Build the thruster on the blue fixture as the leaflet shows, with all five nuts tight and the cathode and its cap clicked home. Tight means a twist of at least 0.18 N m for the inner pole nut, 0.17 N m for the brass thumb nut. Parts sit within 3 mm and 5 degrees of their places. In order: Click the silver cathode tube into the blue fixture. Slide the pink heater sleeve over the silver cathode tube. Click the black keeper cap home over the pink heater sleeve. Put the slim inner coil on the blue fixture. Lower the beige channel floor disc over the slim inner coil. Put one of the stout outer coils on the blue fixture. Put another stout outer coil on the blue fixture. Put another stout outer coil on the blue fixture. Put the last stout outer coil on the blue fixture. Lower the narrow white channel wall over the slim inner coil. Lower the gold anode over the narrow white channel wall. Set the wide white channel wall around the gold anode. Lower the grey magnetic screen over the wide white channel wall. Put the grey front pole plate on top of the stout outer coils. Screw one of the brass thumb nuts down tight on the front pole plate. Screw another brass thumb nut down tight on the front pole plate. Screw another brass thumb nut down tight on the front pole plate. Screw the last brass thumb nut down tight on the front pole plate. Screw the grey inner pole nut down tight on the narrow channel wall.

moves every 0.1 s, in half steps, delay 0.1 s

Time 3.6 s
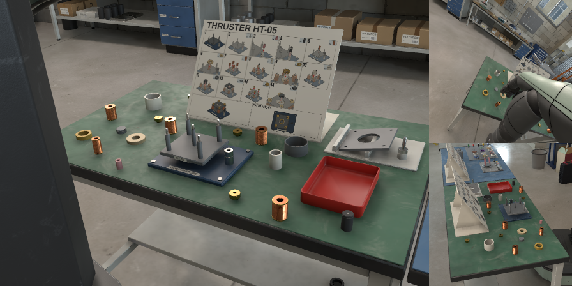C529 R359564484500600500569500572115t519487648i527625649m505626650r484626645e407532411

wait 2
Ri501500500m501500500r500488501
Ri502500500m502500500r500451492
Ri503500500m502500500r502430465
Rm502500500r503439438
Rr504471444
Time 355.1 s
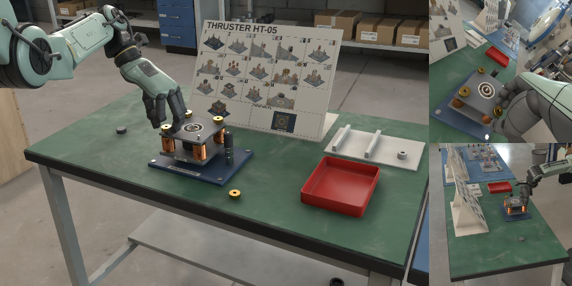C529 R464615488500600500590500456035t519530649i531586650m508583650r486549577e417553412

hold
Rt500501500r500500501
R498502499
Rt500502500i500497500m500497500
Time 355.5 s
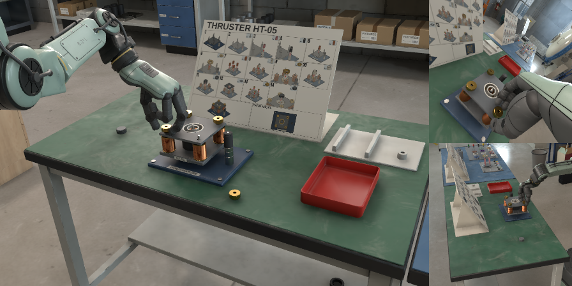C529 R464615488500600500594500466029t519532649i531581650m508580650r486549579e416554410

Rt500505500i500494500m500494500
R500500500499502502500
Rt500505500i500494500m500494500
R499500502500508500500t500504500i500499499m500498499
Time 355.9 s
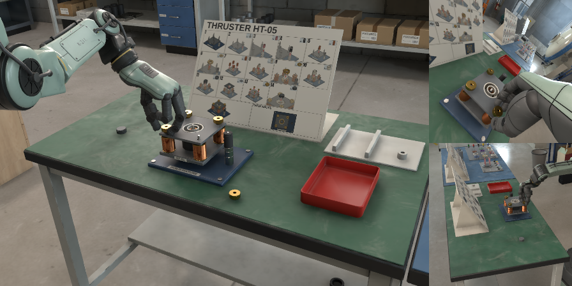C529 R464615488500600500594500465021t519536649i531577651m508575650r486548580e417554410

R497500501500524500500t500504500m500499499
R497500501500540500500t501509497i499493498m500494497
R499500502500548500500t503523492i497484496m499486495r500500497
R501500503499550502500t505535484i496477492m499479491r500500496
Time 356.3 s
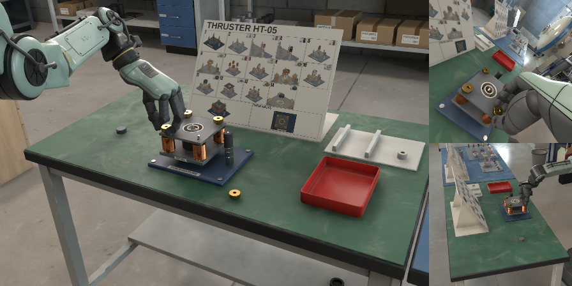C529 R464615488500600501584500446016t519540648i532576650m508574650r486548579e419549418

R502500501499552502500t506537483i496477491m499480490
R500498500499552502500t508535484i496479492r500500497
R498498499499550502500t511533486i496482494m498481491r500500497
R498498499499550502500t512530487i496484494m497483492r500500497
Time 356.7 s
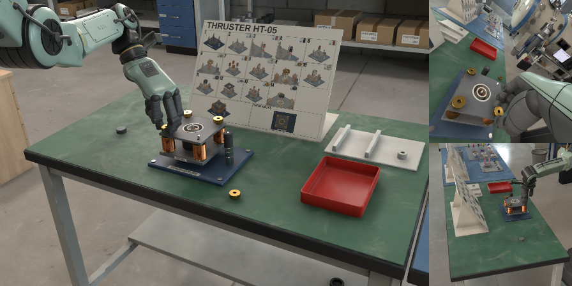C529 R465615488500600500557500418013t513541647i532572649m510574650r487548575e424540430

R498498499500552500500t514527490i497486495m497484493r500501497
R498498499500546500500t515523492i497488496m498487495r500501497
R502498501501526503500t516520493i497488496m500491496r500501497
R504498500501508503500t516517494i496489496m500494497r500501497
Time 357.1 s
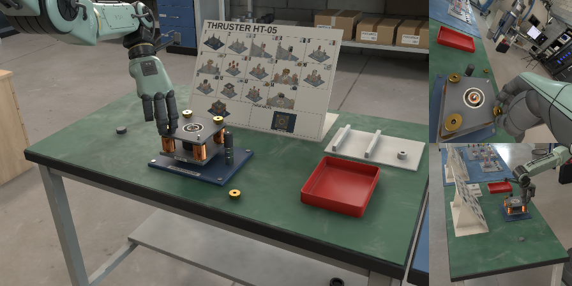C529 R464615488501600500526500404010t512542647i532573650m507569649r486549571e429530439

Rt517516495m500495498
Rt517515495i497489496r500501498
Rt510511497i498492497m500498499r500501499
R506498501500498500500t501503499i500497499m500501500r500500501
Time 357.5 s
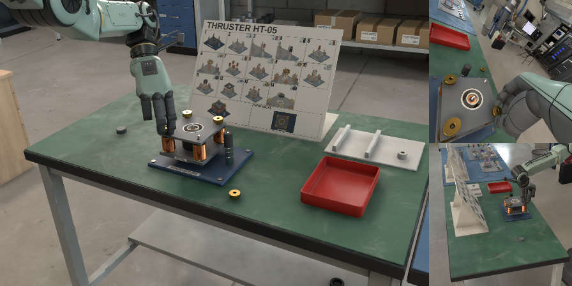C529 R464615488500600500525500403011t514541647i531575650m508568648r486551568e429530439

Rt498500500i500499500
R506498501500498500500t499500500i501500500m500502500r500499501
R505498503500496500500t500499500i500501500m500502500
Rm500502500
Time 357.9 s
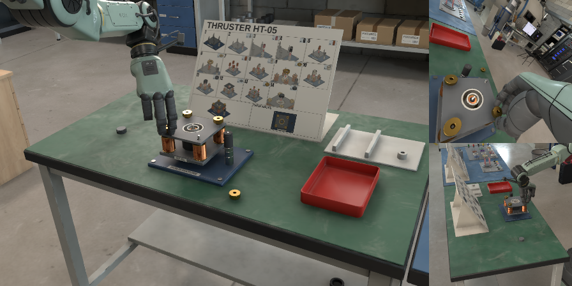C529 R464615488500600499526499404014t511539647i532575650m508570648r486550569e429530439

R503492502502494501500t502497500i500504500m500504500
R505468503502492501500t505492501i500506500m500510501r500499504
R520450505501484498500t507488501i499509500m501514501r500499507
R553458512501464498500t505488501i499510500m501514501
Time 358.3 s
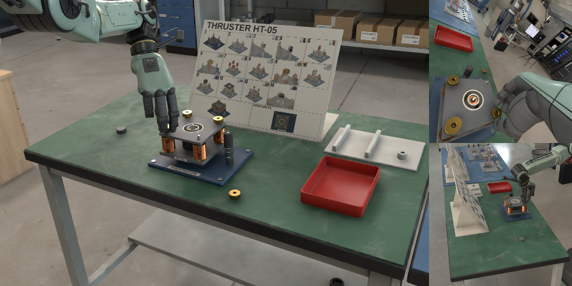C529 R466610489500600500531500405026t514534648i532580650m508578649r487549571e428534436

R582478515500446500500t503491501r500499506
R587492509498438499500
R581498496499438497500t501498500r500500503
R570500483501438498500
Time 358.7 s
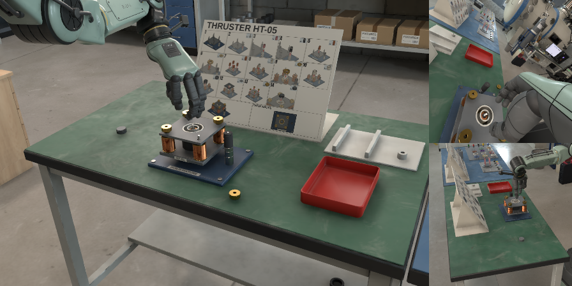C529 R482606491499600500566500425047t518523649i531589650m509589650r487548578e430539429

R564500470501438498500t501500500
R557500461501438498500
R552500458502438497500
R547502455502438497500
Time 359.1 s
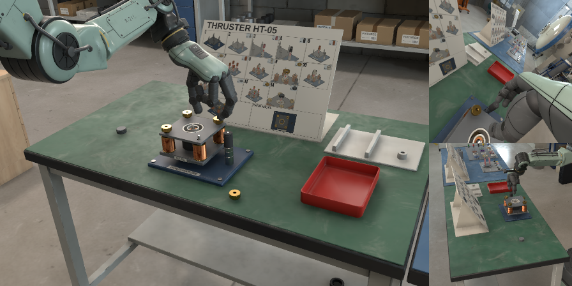C529 R495606484499600500593501462047t519523649i531589650m509589650r486549579e430551411

R541504452499440497500
R538506450499442497500
R533508450501442498500
R527512449501444498500
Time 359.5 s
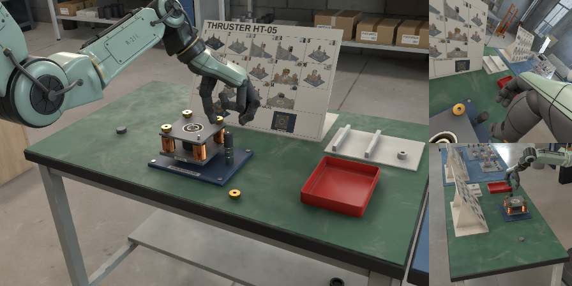C529 R504606474499600499600501507047t519523649i531589650m509589650r486549579e427558394

R520518449501448498500
R513522450501450498500
R507526451503452499500
R499530453503454499500
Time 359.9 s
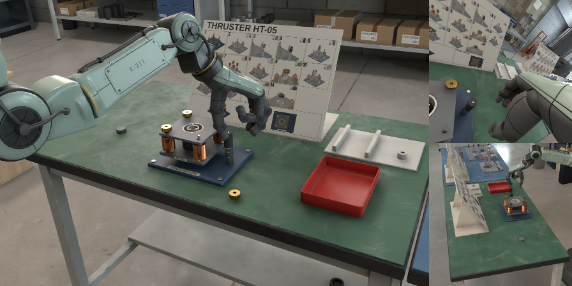C529 R508611463500600499589500546047t519523649i531589650m509589650r486549579e424562382

R495532453500456500500
R490536453500458500500
R486542455500458500500
R486550455500460500500
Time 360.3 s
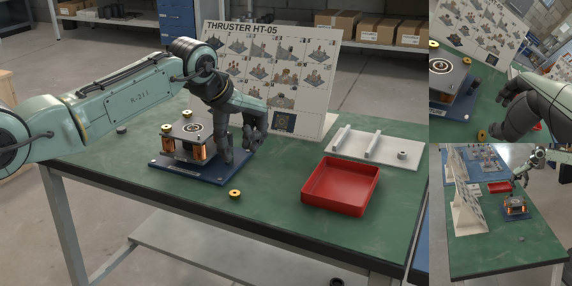C529 R506618452500600500569500573047t519523649i531589650m509589650r486549579e420563375

R490552462500464500500
R493550475500478500500
R499540490500490500500
R499522497
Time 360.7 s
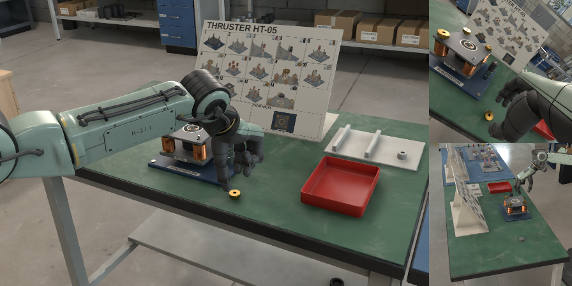C529 R504629446500600500551500586047t519523649i531589650m509589650r486549579e420564373

hold
hold
R500512504t500501500i500498500
R498524508t500505500i500495500m500496500
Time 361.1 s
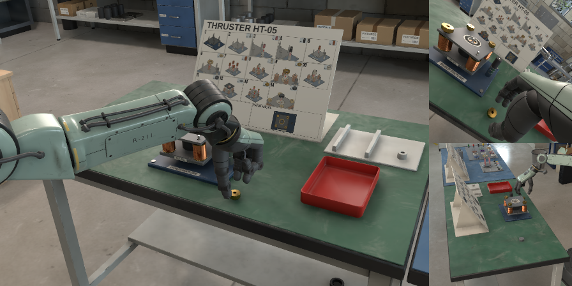C529 R504631446500600500551500586047t519523649i531589650m509589650r486549579e420563373

R497526510t500508500i500492500m500493500
R496522507t500511500i500490500m500490500
R496518502t500511500i500489500m500489500
R500514500t500511500i500489500m500489500
